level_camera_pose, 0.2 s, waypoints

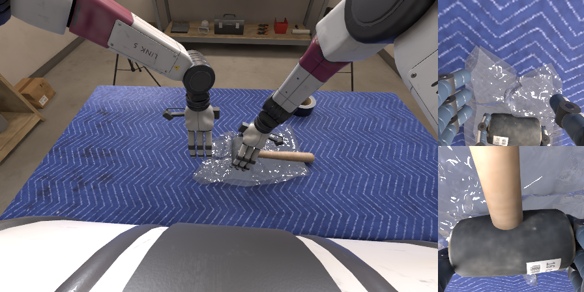R 73 539 397, -38 92 4, -9 1 -100, 103, tips 0 -60 146, 23 60 147, 0 61 147, -23 61 147. L -53 456 378, -1 100 0, 0 0 100, 88, tips 0 54 145, 23 -52 147, 0 -52 147, -23 -53 147. Camera 580, 0 79 62, 100 0 0
R518635349462592504491501400103t500500500i500500500m500500500r500500500 L487614345499600500500500600088t500500500i500500500m500500500r500500500

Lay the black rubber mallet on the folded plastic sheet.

R518635349462592504491501400089t500518501i500489501m500488502r500488502 L474612342499600499503501600090t500501500i500499500m500499500r500499500
